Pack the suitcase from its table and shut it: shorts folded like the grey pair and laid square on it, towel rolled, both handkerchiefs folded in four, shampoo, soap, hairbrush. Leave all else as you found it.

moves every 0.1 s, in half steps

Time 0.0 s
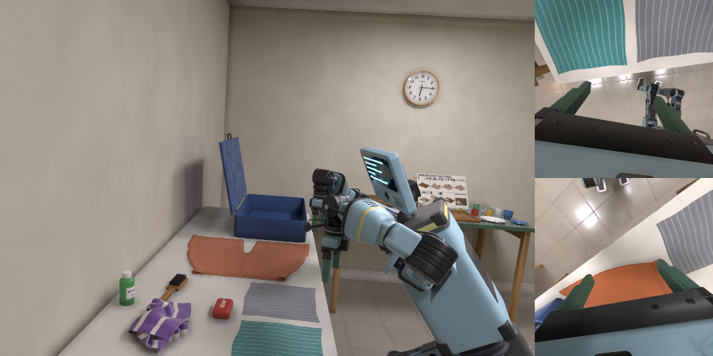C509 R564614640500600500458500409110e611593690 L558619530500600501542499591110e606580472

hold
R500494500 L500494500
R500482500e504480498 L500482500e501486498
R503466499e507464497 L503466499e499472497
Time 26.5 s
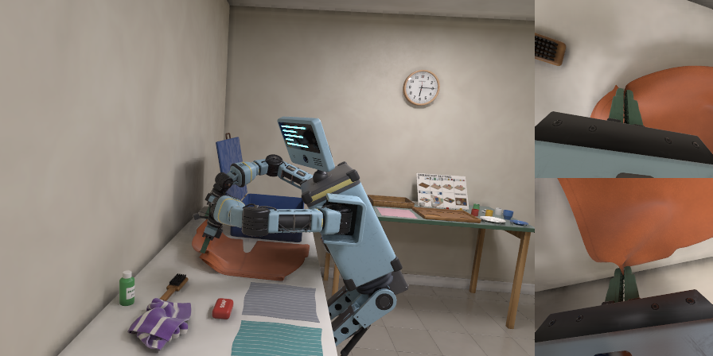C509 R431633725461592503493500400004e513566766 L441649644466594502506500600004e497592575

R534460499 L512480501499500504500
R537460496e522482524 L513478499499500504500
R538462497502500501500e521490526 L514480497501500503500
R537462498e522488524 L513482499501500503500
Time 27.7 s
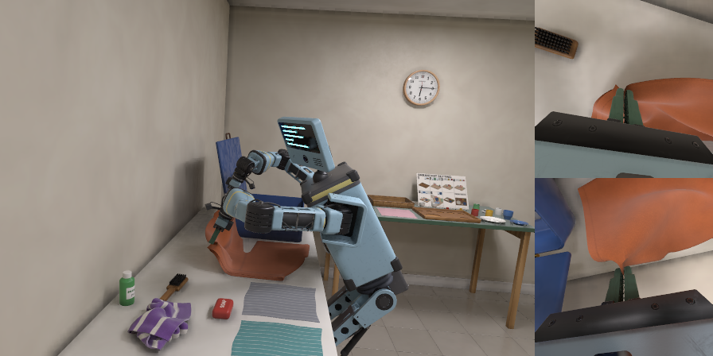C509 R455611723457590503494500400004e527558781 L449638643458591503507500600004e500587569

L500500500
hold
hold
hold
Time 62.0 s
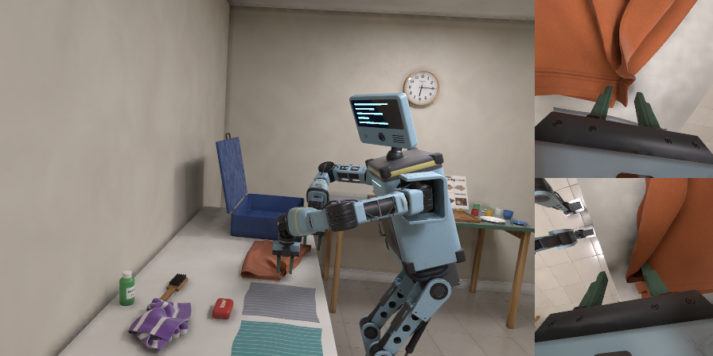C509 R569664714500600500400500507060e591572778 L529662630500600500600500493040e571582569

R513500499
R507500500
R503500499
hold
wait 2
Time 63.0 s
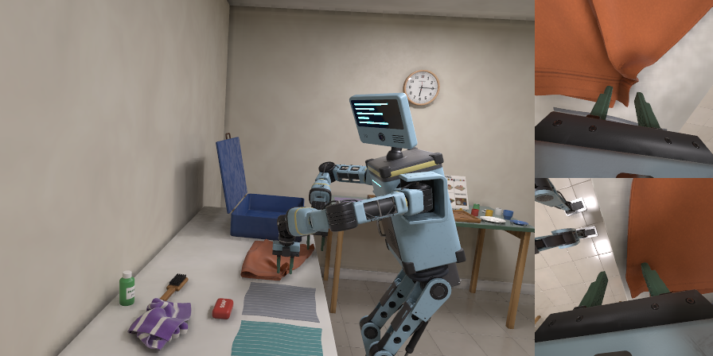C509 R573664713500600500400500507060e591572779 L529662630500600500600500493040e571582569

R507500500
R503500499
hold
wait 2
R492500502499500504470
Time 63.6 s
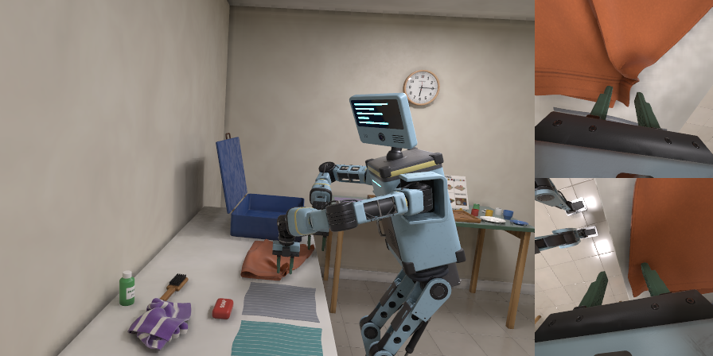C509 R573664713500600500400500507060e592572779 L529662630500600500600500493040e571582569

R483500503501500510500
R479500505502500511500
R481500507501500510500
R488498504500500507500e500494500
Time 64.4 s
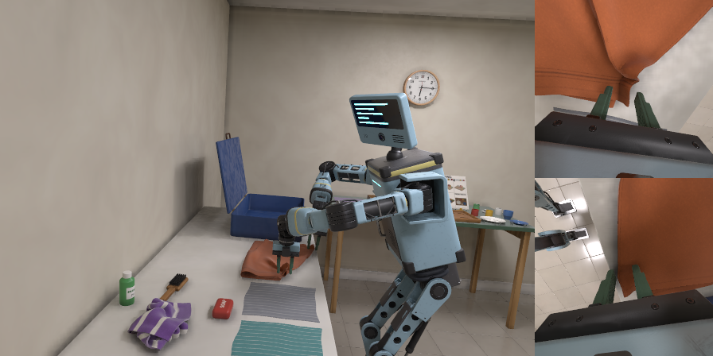C509 R569663714491600501401491507030e592571779 L529662630500600500600500493040e571582569

R500514500
R500516500
R500512500
R500508500
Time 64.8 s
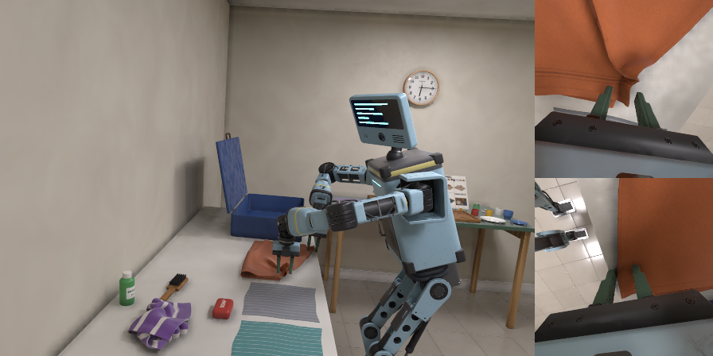C509 R569666714491600500401491507030e592573779 L529662630500600500600500493040e571582569

hold
hold
hold
R499506502500500500490 L500500500500500500480
R497506501500500500490 L503500499
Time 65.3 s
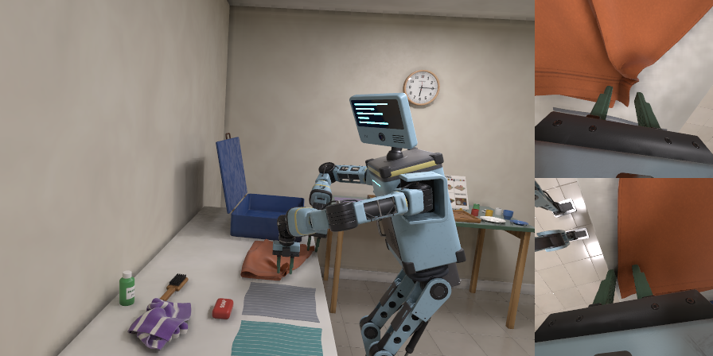C509 R569666714492600500401492507029e592573779 L529662630500600500600500493039e571582569

R494506501502500501490 L503502499
R492506502502500501497 L502502501
hold
L500500500
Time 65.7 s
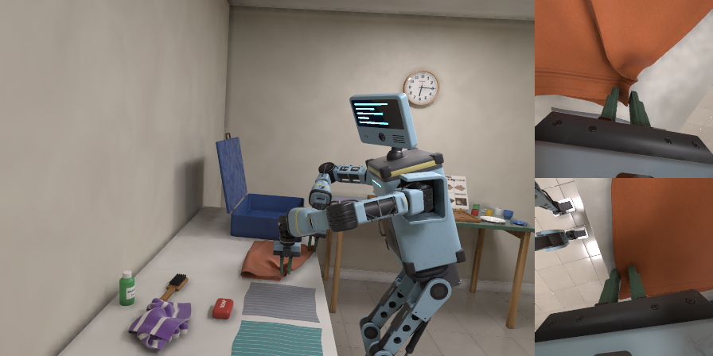C509 R568666714492600501401492506018e591573778 L530662630500600500600500493020e571582569

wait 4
L497500501
hold
hold
hold
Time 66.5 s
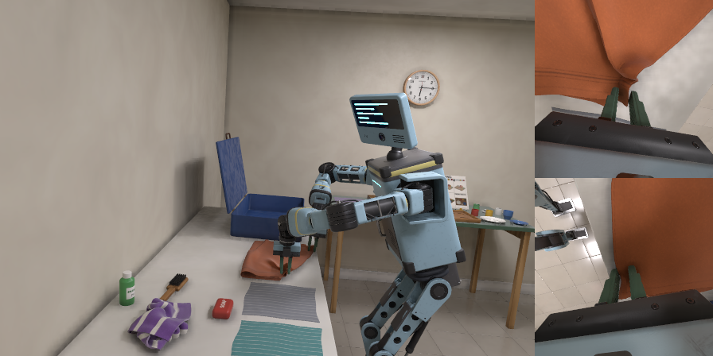C509 R568666714492600501401492506018e591573778 L530662630500600500600500493020e571582569

R494506501500500500491 L497502501500500500490
R494506501500500500491 L497502501500500500490
R496506502500500500495 L500500500500500500495
R497506501 L500500500500500500495
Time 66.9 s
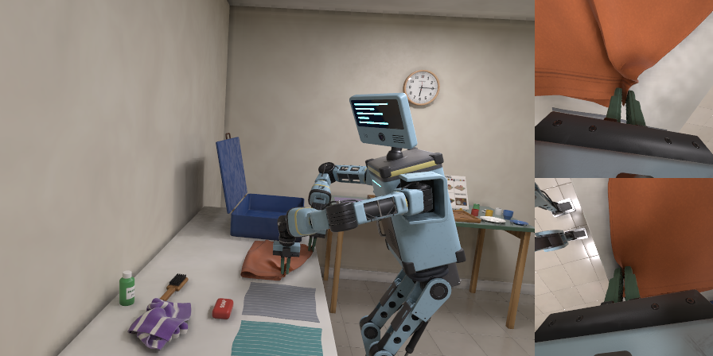C509 R567666714491600501401491506006e591573778 L530662630500600500600500493007e571582569

hold
hold
hold
R501506503500500500490 L500500500
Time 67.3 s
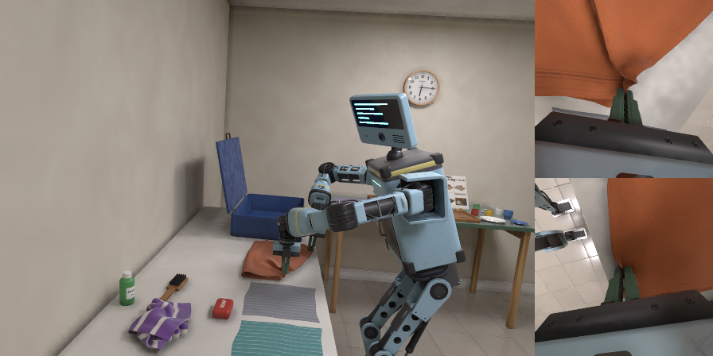C509 R567666714491600501401491506006e591573778 L530662630499600500600501493003e571582569

hold
R502506501
hold
R499504502
R493496503 L496494499
R485484504500500500500 L493488500501500503500
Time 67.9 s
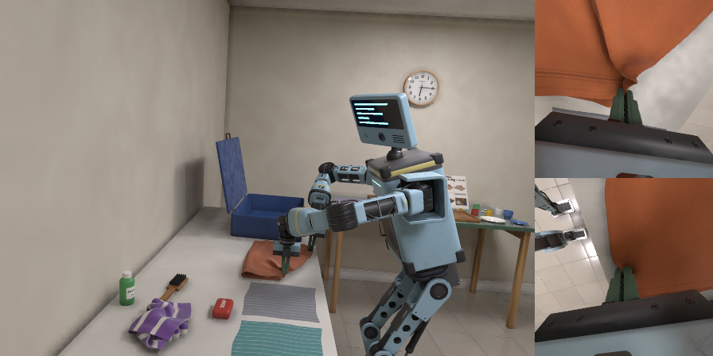C509 R566665715491600501401491506004e591573778 L529662630500600500600500493003e571582569

R473466504501500503500 L487480501499500504500
R464454503501500506500 L484476499501500506500
R461448505e500466500 L481474499500500507500
R461450505501502503500e500466500 L481476499500500507500
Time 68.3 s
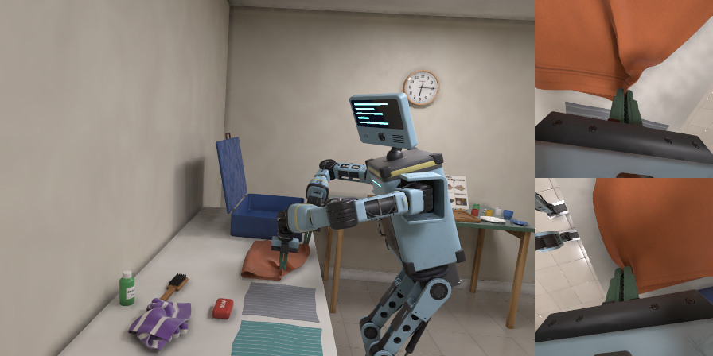C509 R559656715489599501401489506004e591567779 L526657630495600500600505493003e571579568

R459452504499500504500e500470500 L480474501501500506500
R459454504501500506500 L479474498501500506500
R458452505501500506500 L479474498500500507500
R458452505499500504500 L478474500500500507500
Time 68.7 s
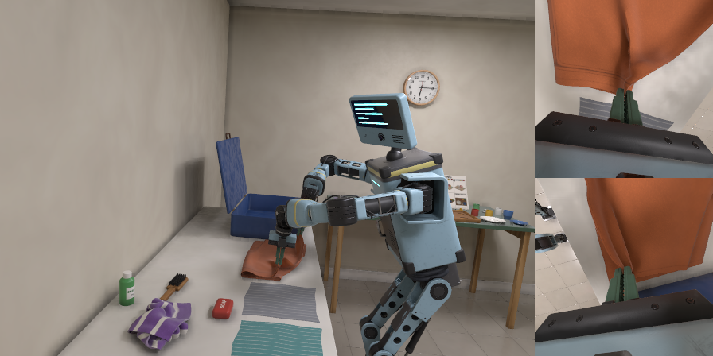C509 R550646716485599501401485507004e591561779 L522651630490600501599510493003e570577568

R458454505499500504500 L478474500500500507500
R456454504501500506500 L478474500500500507500
R457456503 L478476500501500506500
R456456504501500503500 L477476499501500506500
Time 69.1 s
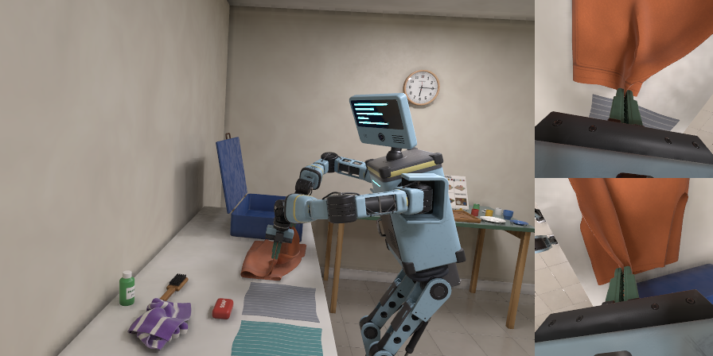C509 R541636717482598501402482507004e591557778 L517645630486599501599514493003e570574568

R455456506501500506500 L476474500500500507500
R455456506501500506500 L476474500500500507500e497482505
R453454505500500507500 L474474499500500507500
R452454504500500507500e494478487 L474474499502500508500
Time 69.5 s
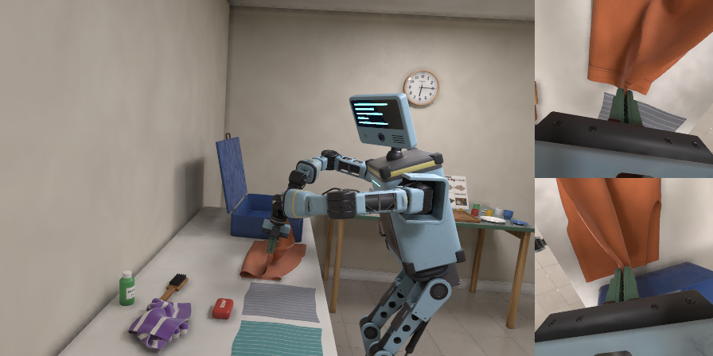C509 R531626718478598501403478507004e590554776 L511640630481598501598519493003e569571569

R453452505502500508500 L476472500501500510500
R452448504502500508500 L474470499501500510500
R451450505500500507500 L473470501500500507500
R451448505500500507500 L471468500500500507500
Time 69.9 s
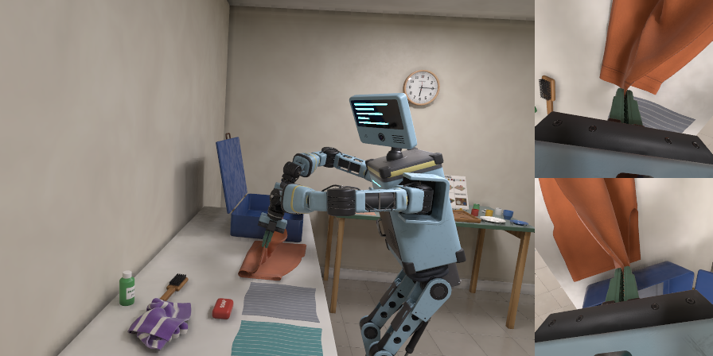C509 R520615719473596502404473507004e589550773 L506633630474597502596526493003e569569570

R451450505502500508500 L471470500501500510500
R449450504502500508500 L469470499501500510500
R447454503502500508500 L471472500502500508500
R448458506502500508500 L468474500502500508500
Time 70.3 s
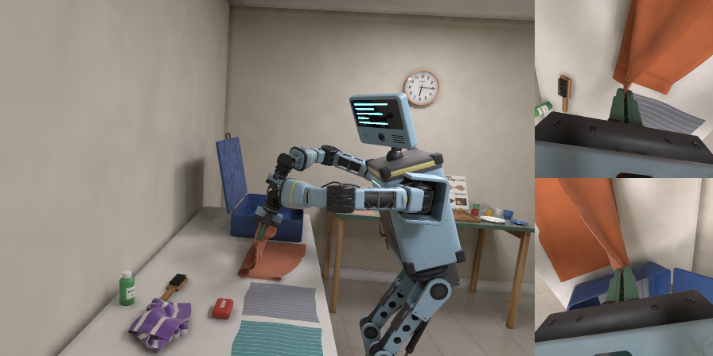C509 R511605720468595502405468506004e587547768 L500627630469595502595531493003e569567571

R448460506502500508500 L466476501501500510500
R448464506502500508500 L466478501501500510500
R450472507501500510500 L467482499499500509500
R451478505499500509500 L465486498500500507500e495490518
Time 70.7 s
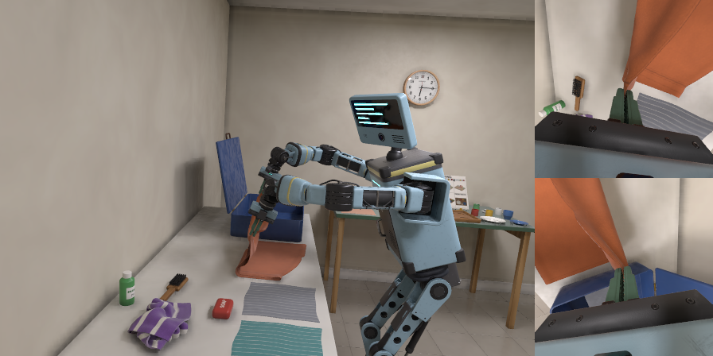C509 R499597721463593503407463506004e584546762 L493622630463593503592537494003e568566574

R449486504500500507500 L463490502502500508500
R451494505502500508500 L461496500501498510500
R451510505502500508500 L460512499501498510500
R450520507501500510500 L454520500501500510500
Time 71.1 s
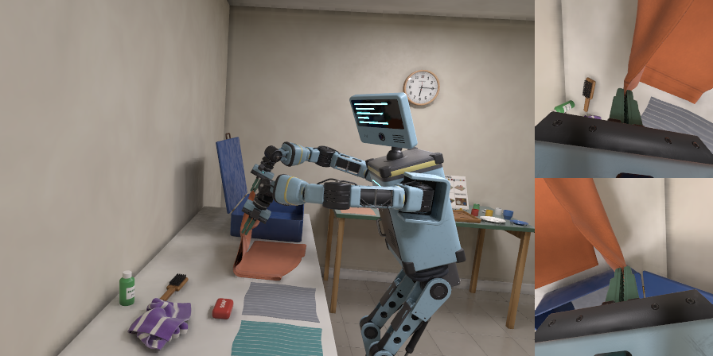C509 R487595723457590503410457506004e580548755 L483621630456590503590544494003e566566578

R450536507502500511500 L450532500501500510500
R452542507502500511500 L450538500500500507500
R461538505 L458534501500500507500
R472528505501500506500 L470526502500500507500
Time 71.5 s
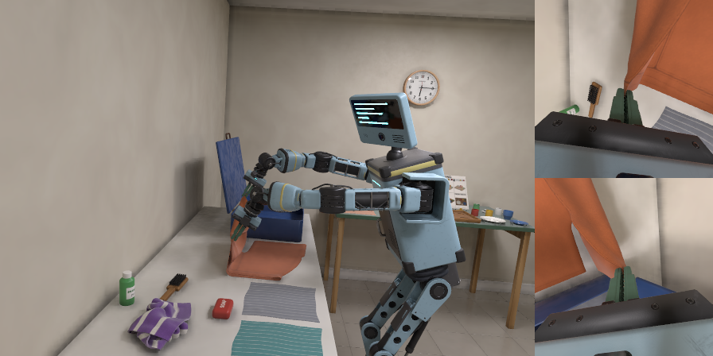C509 R476604724452588503413452506004e576556748 L473629630451587503587549494003e565572587

R487516501 L484514499
hold
R500498500
hold
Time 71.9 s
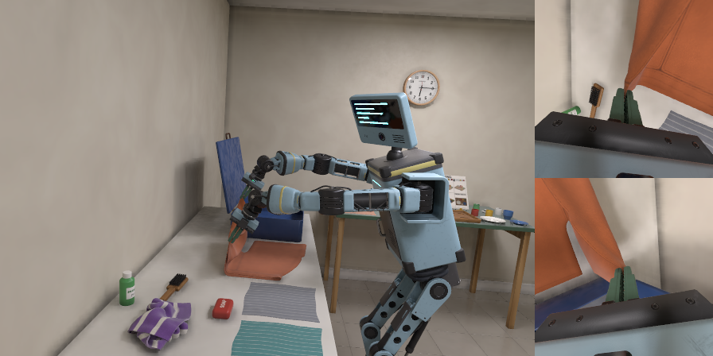C509 R475605724450587504413450506004e575557746 L471630630450586503586550494003e565573589

hold
hold
R506506499 L504502501
R513514499 L510508499
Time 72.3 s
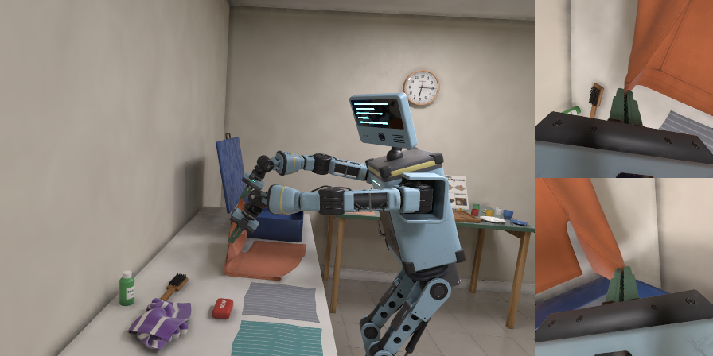C509 R475606724450587504413450505004e576557747 L471631630450586503586550494003e565573589

R522522500 L516514498
R530528498499500502500 L520516499
R533530498e515494542 L521516497501500503500
R533530498e513494535 L521518497e505498474
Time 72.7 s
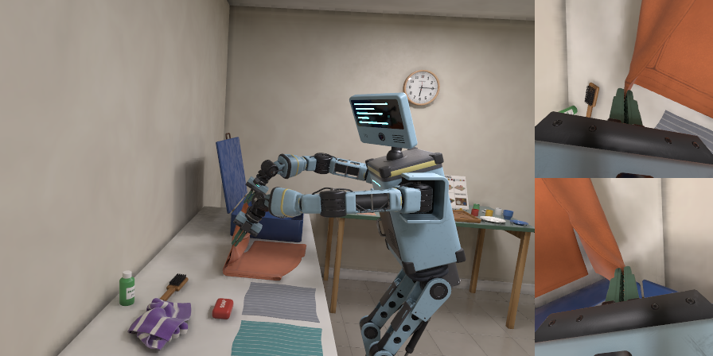C509 R481612724450586503414449506004e578557755 L475634630449586504586551494003e565574584

R533530498502500501500 L522518496
R532530500501500503500 L523516498
R533532498 L523520498500500500500
R533530498 L521516497
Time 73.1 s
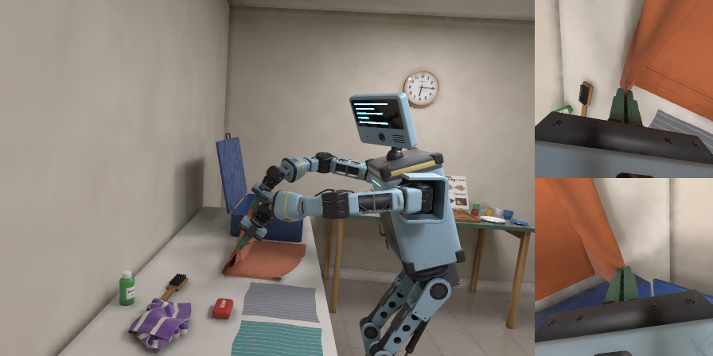C509 R488619723448586503415448506004e581557761 L480638630449586504585552494003e567575579

R534528499 L521516497499500502500
R534528499 L523516498
R532528500501500503500 L523516498502500501500
R533528498 L523516498502500501500
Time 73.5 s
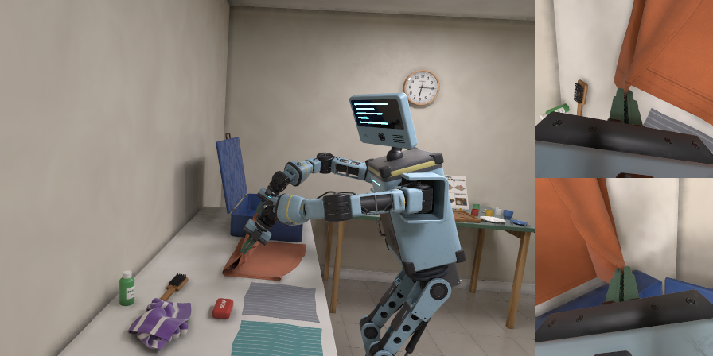C509 R496625723448585504415448506004e583558766 L485642629448585504585552494003e568576575

R534528499 L521516497
R536528497 L521514497499500502500
R534526499499500502500 L521514497
R534526499501500503500e509502516 L521516497501500503500
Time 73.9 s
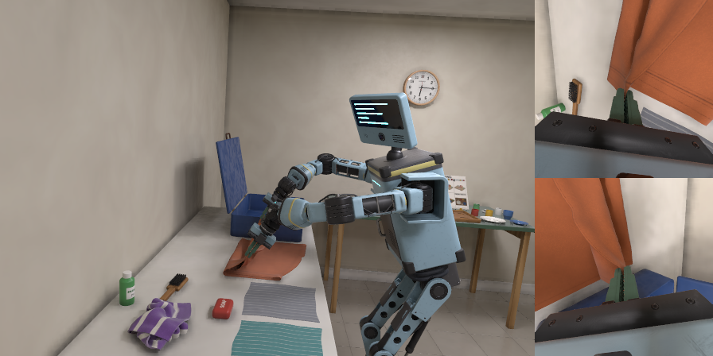C509 R503631723447585503415447506004e586560771 L490645629447585504584553494003e569577571

R534526499 L523516498
R536526497501500503500 L524516497499500502500
R536526497 L522512496e506498487
R536526500 L523516498501500503500e505500489
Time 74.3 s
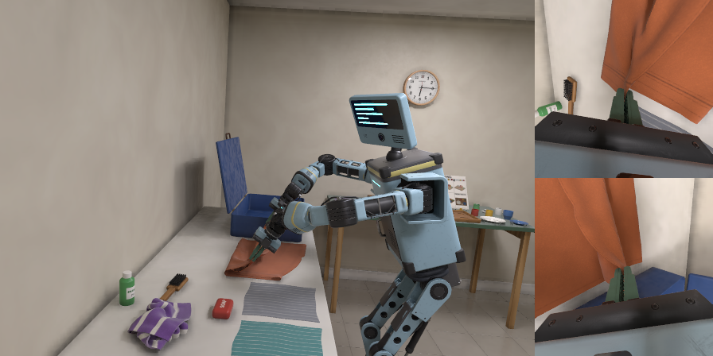C509 R511637722446584504416445506004e588561774 L495648628446584504584554494003e570578568

R534524499501500503500 L522512500
R537526498 L524516497
R537524498 L521512497501500503500
R536522497499500502500 L521512497
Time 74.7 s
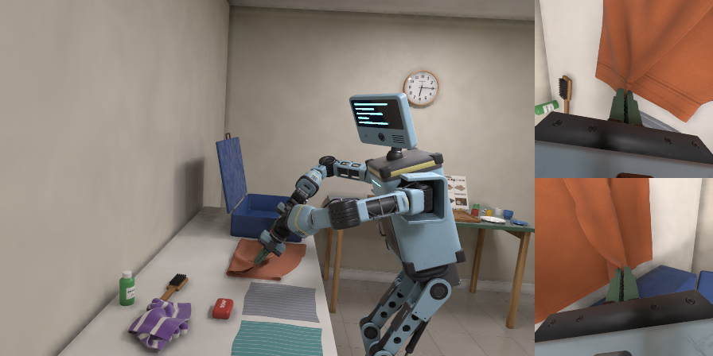C509 R519642722444583504417444506004e590564777 L500651628444583504583556494003e572579565

R537524498501500503500 L521512497499500502500
R539524500 L523512498499500502500
R537522498e508510510 L523512498
R537522498e507510507 L523512498
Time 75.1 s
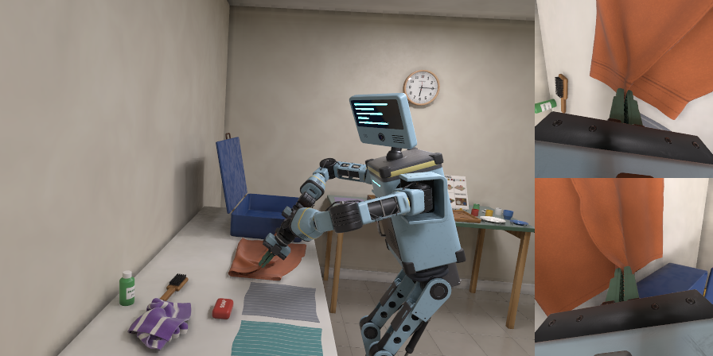C509 R527647722443582504418443506004e592567779 L504654627443582504582557494003e573581563

R538522497499500502500e509512508 L521512497
R538522497 L521510497
R540524498 L524512497
R540522498 L523510498
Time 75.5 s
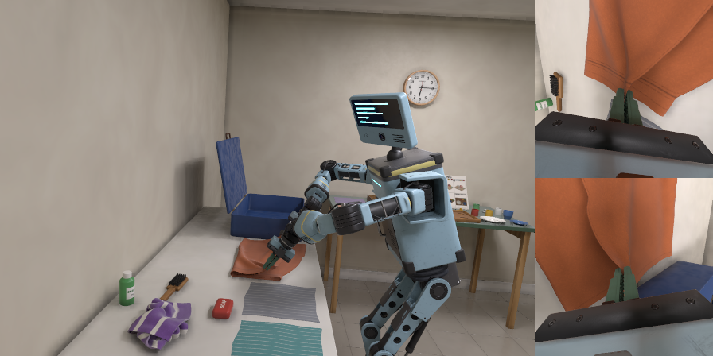C509 R536652721443582504418443506004e594570781 L509657627443582504582557494003e575582561

R540520498 L523510498
R540518498 L521510497
R540518498 L521508497
R540518498 L521508497
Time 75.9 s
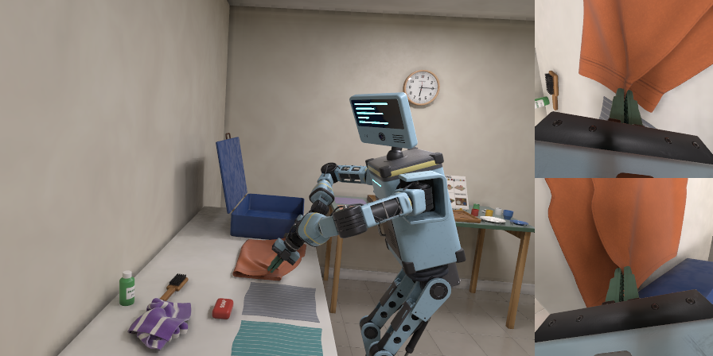C509 R544656721443582504418443506004e596574783 L514658626443582504582557494003e576584559

R533516498e502508501 L517508499
R523512498e498504499 L513506499
R511504498
hold
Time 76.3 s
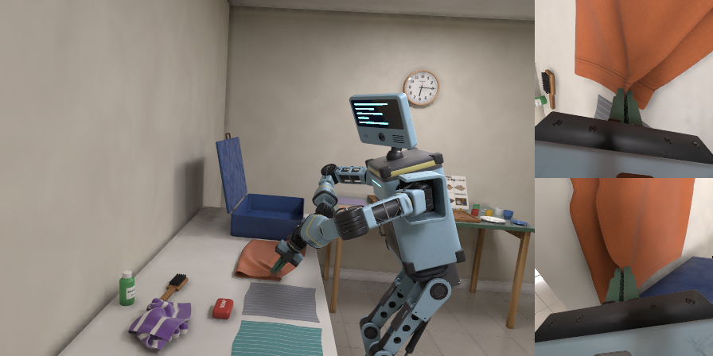C509 R550659720443582504418443506004e596576784 L517660626443582504582557494003e577585558

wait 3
R500500500
L502500501
hold
L503500499499500502500
hold
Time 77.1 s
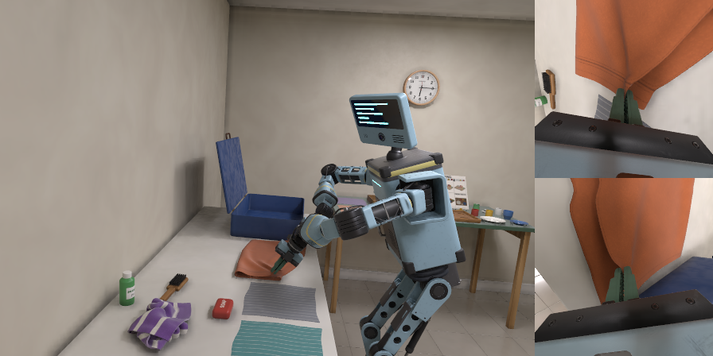C509 R550659721443582504418443506004e596576784 L517660626443582504582557494003e577585558

hold
hold
R507502500501500498500 L506500499501500498500
R514504500 L513502499
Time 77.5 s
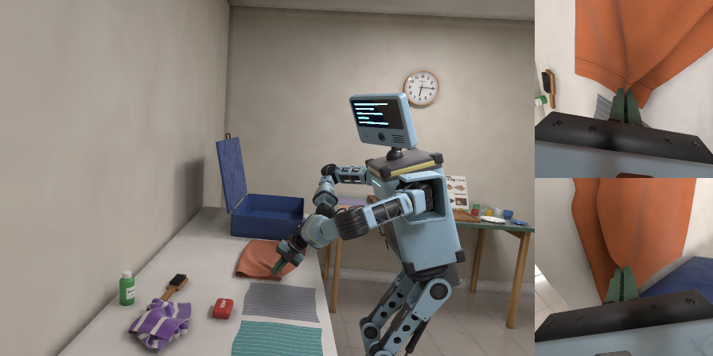C509 R551659720444582504418443506004e596576784 L518660626443582504582557494003e577585558

R520506499499500497500 L517504499499500497500
R520506499499500497500 L517504499
R519504501499500497500 L514504500499500497500
R517504499 L514504500501500496500
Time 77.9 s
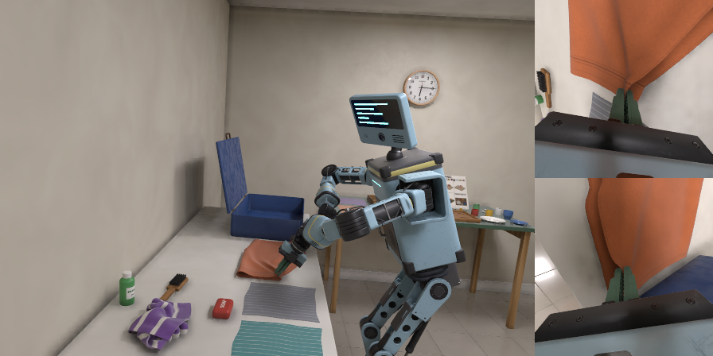C509 R554660720445583504417445506004e597577784 L521661626445583504583556494003e578585557

R510504499501500498500 L510502499
R504502501
hold
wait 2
R500498500500500500521 L502498501500500500522
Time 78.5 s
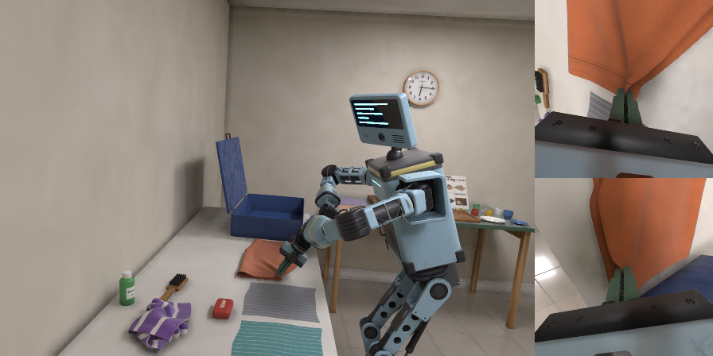C509 R556660720446584504416446506004e597577784 L522661626446584504584554494003e578585556

R502498501
R503498499 L503498499
R503498499 L501498498
L501498498
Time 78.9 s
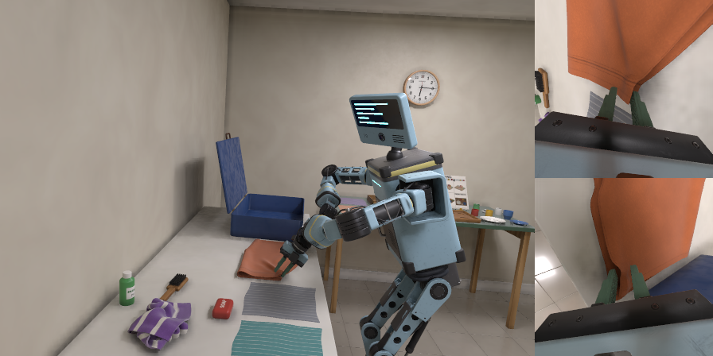C509 R556660720446584504416446506025e598577785 L523661626446584504584554494025e578585556

hold
hold
R514486500501500496500 L514486500499500497500e499484494
R528470497499500490500 L530470498499498494500
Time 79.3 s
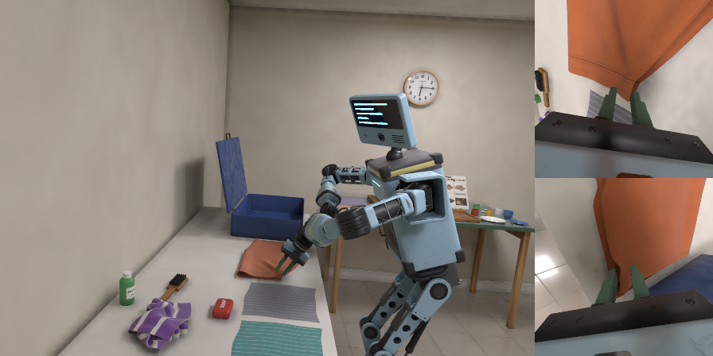C509 R557659720447585504415447505025e598576785 L524659625446584504584554494025e578584556

R531456497499496487500 L533456498501496491500
R527452496501490484500e508452510 L527452499502492487500
R517452497504484483500 L516452501503488485500
R508454496504478483500 L508456503503484485500
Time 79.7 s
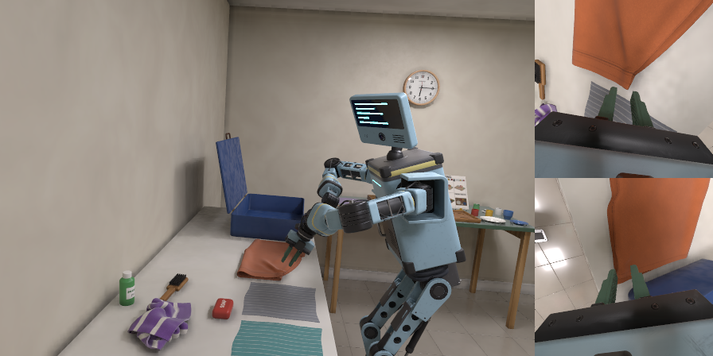C509 R563648720458591501409458497025e600567787 L530648625455589502589545501025e578578553

R503458495506474484500 L503458502504480483500
R500458493504474486500 L504458505506480484500
R500460493504476486500 L503458507506480484500
R500462493504476486500 L503460507503480485500
